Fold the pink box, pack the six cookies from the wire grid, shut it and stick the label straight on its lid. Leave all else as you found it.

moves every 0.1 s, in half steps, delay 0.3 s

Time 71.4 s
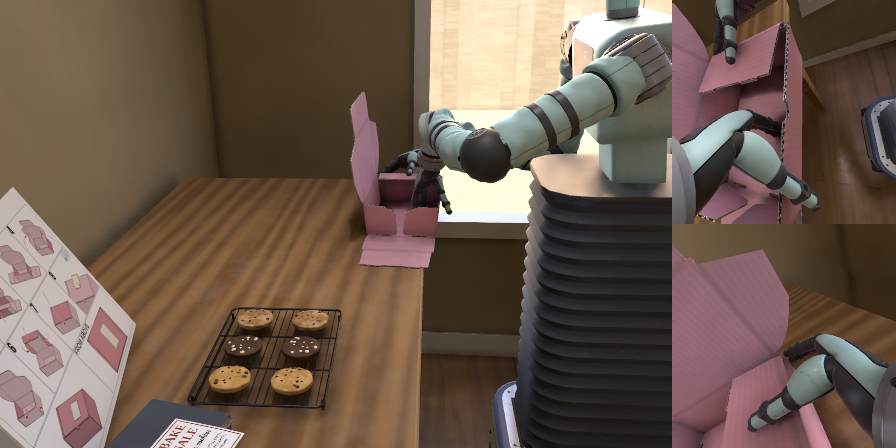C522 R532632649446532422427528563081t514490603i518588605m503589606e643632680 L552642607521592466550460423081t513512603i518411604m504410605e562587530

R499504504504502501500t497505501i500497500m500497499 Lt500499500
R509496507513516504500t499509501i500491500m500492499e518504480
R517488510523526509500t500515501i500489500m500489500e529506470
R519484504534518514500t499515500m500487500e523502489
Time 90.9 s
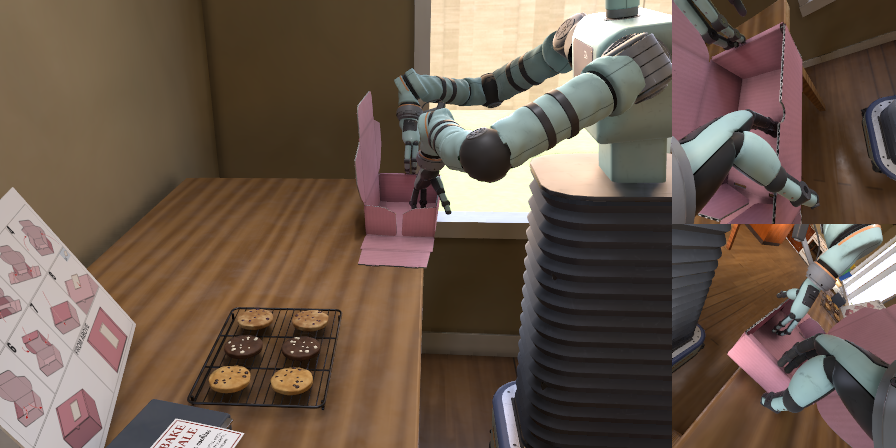C522 R545628655500600503481503402040t513513605i518565605m503566605e605594717 L552642607521592466550460423081t513510603i518411604m503410605e562587531

hold
Rm500500501
hold
Lm499494499
L504500487495496495500
Ri500509500m500499501 L510482481495492495500
L511472476496490497500
L515472474498492496500m500503500
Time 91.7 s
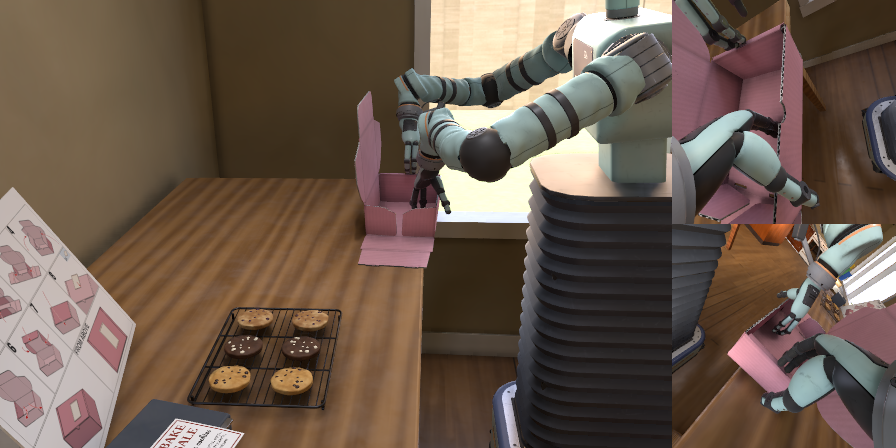C522 R545628655501600503481503402041t513513605i518566605m503566605e605594717 L552642607521592467550461423081t513510603i518411604m503410606e562587531

L522482481498496498500m501505500
L525492489
Ri500510501m500501501 L526498495
L528500497500500498500
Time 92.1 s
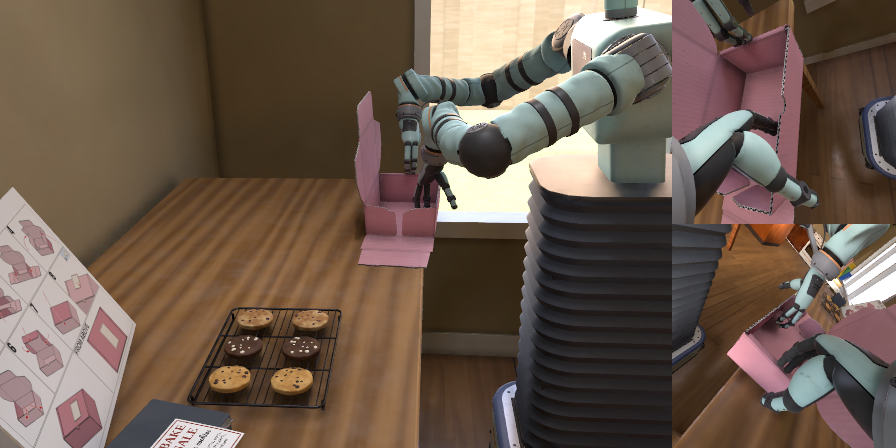C522 R545628655501600503481503402040t513513605i518565605m504565605e605594717 L554637603525591467554459427081t513510603i518411604m503405605e562583526

Ri499511501 L522500497
Le504510500
Ri499510500 Li501503501
Rm500498501
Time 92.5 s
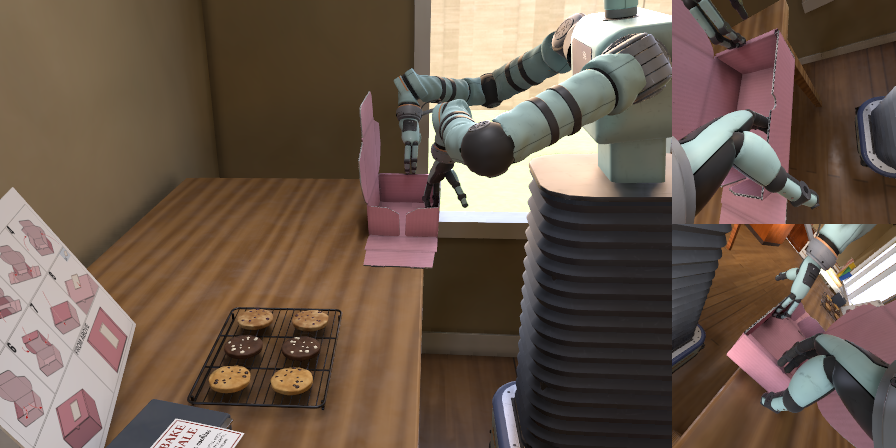C522 R545628655501600503481503402040t513513605i518565605m503566605e605594717 L559636601525591466554458427081t513510603i517410604m503409605e562582525

Ri499509500 Li501504501
Li501504502
Rm500497501
Rm500497500 Li501505502
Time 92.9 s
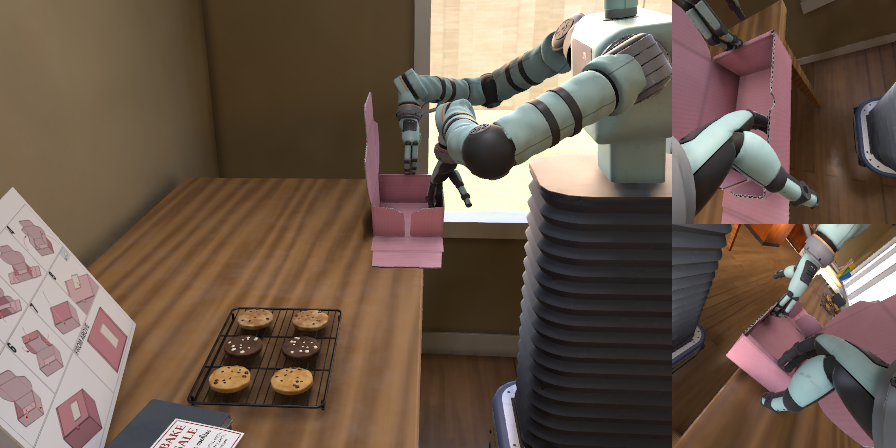C522 R545628655501600503481503402041t513513605i518566605m503567605e605594717 L561636601525591466554458427081t513510603i517409603m503409605e563584524

hold
Rm500496500 Li502506502
hold
Ri499508500m500499500
Rm500502500 Li501505502
hold
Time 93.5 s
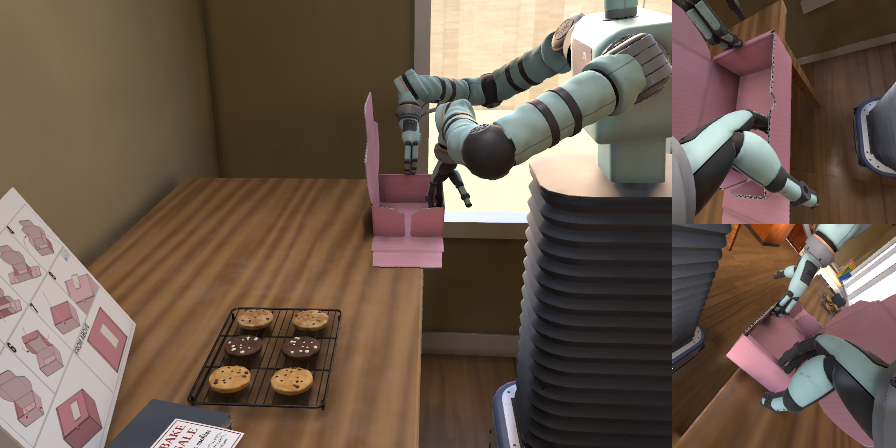C522 R545628655501600503481503402040t513513605i518567605m503564605e605594717 L561636601525591466554458427081t513510603i518410604m503409605e563584525

Ri499506501
Li500506502
hold
Ri498505501
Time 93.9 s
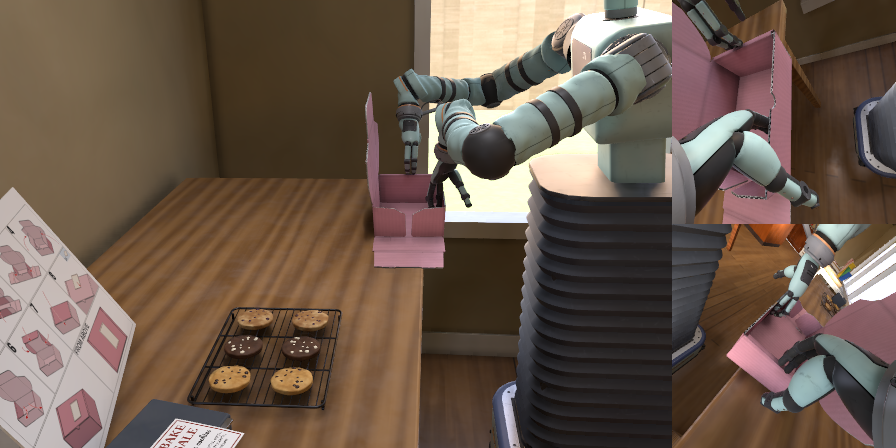C522 R545628655501600503481503402041t513513605i518567605m503565605e605594717 L561636601525591466554458427081t513510603i518410604m503409605e563584524

hold
hold
hold
Ri499505501
hold
hold
Ri499504500
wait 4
Ri500504501
Ri500503501
hold
Li500504501
Ri499503501
hold
hold
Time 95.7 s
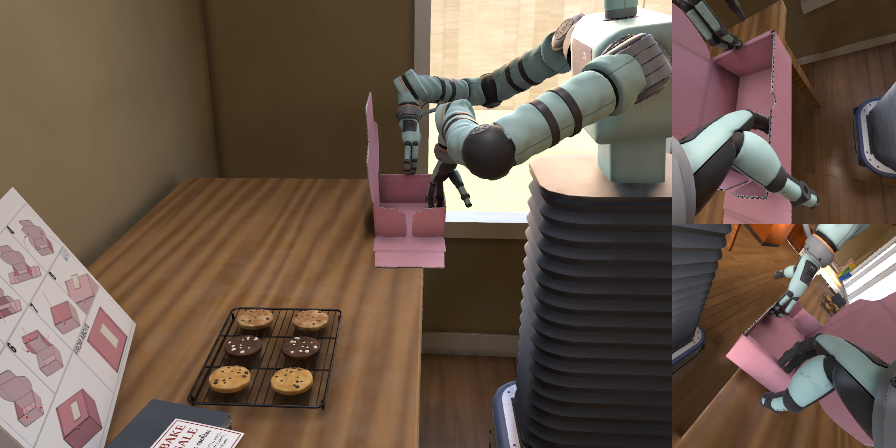C522 R545628655501600503481503402040t513513605i518566605m503565605e605594717 L561636601525591466554458427081t513510603i518412604m503409605e563584525

Ri499503501
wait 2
Ri499503501
hold
Ri499502501 Li501504501
Li501505501
Li501506501
Li501507501
Li500509502
Li500511503
Li500511503
Li500512503
hold
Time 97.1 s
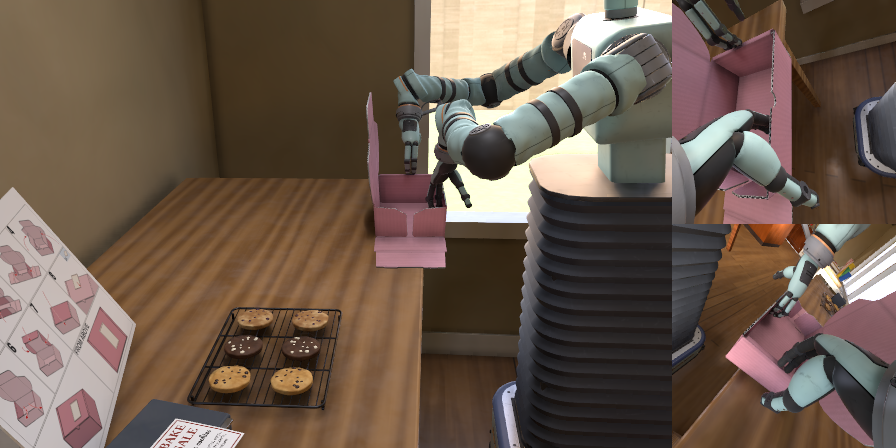C522 R545628655501600503481503402040t513513605i518566606m503566605e605594717 L561636601525591466554458427081t513510603i518413604m503409605e563584525

Li500508501
Li500506501
Ri500502500
Li501504500
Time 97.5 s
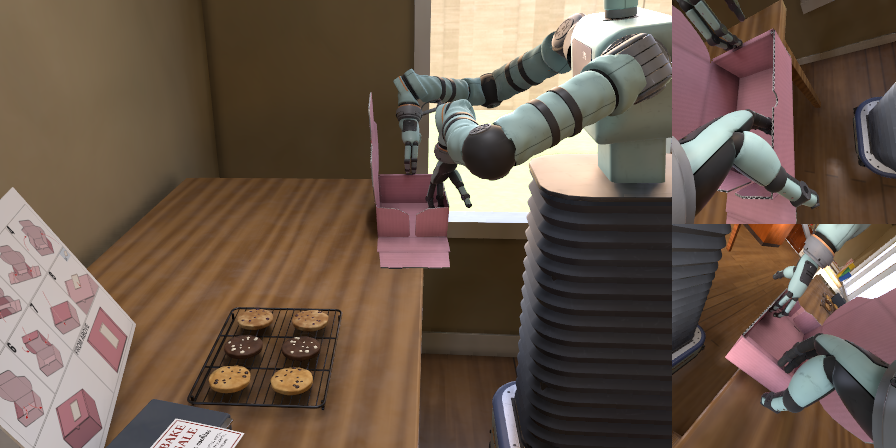C522 R545628655501600503481503402040t513513605i518566606m503566605e605594717 L561636601525591466554458427081t513510603i517419606m503409605e563584525

hold
Li501504501
Li500505501
Ri499501501
Li500504501
Li500503500
hold
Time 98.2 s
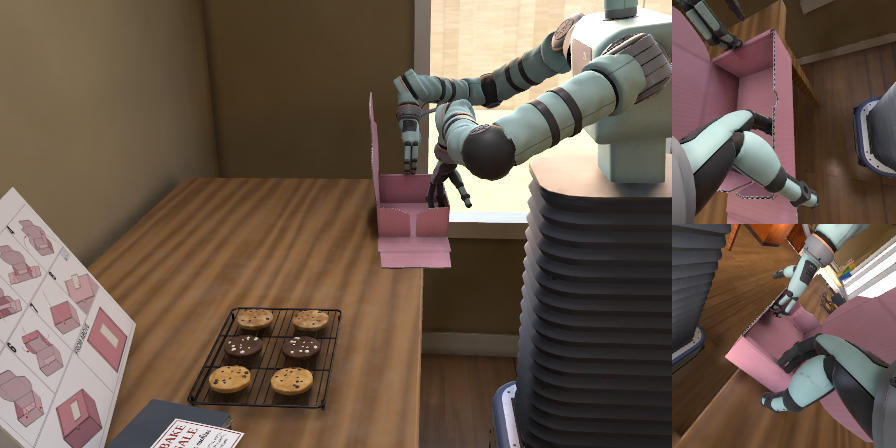C522 R545628655501600503481503402041t513513605i518566605m503566605e605595717 L561636601525591466554458427081t513510603i518420606m503409605e563584524

hold
Li501502500
Ri499501501
Li501503501
hold
Li500504501
Ri499501500
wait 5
